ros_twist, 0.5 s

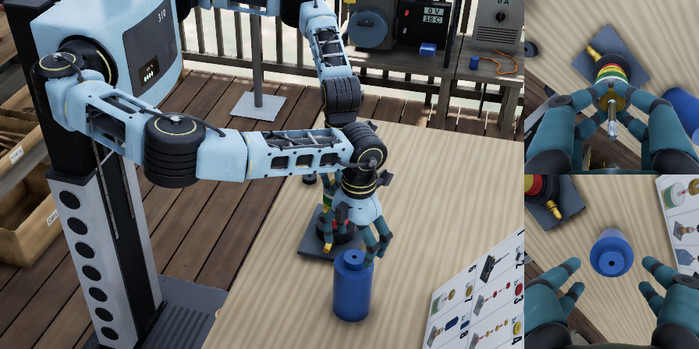R 584 -173 182, 0 0 -100, 90 -44 0, 73, tips 18 -45 131, 19 45 131, -19 45 131, -19 -45 131. L 502 22 156, 0 0 -100, 74 -67 0, 5, tips 20 10 130, 19 -12 131, -19 -9 130, -19 10 130. Base. Camera 739 -1009 1017, -29 73 -62, 94 34 -4

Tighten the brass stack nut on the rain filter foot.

right_twist: {linear: {x: -0.001, y: 0.000, z: -0.008}, angular: {x: 0.00, y: 0.00, z: 0.00}}
right_gripper: {position: 0.064}
right_thumb: {thumb_x: 0.000, thumb_y: 0.011, thumb_z: 0.000}
right_index: {index_x: 0.000, index_y: -0.010, index_z: 0.000}
right_middle: {middle_x: 0.000, middle_y: -0.010, middle_z: 0.000}
right_ring: {ring_x: 0.000, ring_y: 0.011, ring_z: 0.000}
left_twist: {linear: {x: -0.001, y: 0.001, z: 0.000}, angular: {x: 0.00, y: 0.00, z: 0.03}}
left_gripper: {position: 0.000}
left_thumb: {thumb_x: 0.001, thumb_y: 0.011, thumb_z: 0.004}
left_index: {index_x: 0.000, index_y: -0.013, index_z: 0.005}
left_middle: {middle_x: 0.000, middle_y: -0.014, middle_z: 0.006}
left_ring: {ring_x: 0.000, ring_y: 0.012, ring_z: 0.005}
cmd_vel: {linear: {x: 0.000, y: 0.000}, angular: {z: 0.000}}
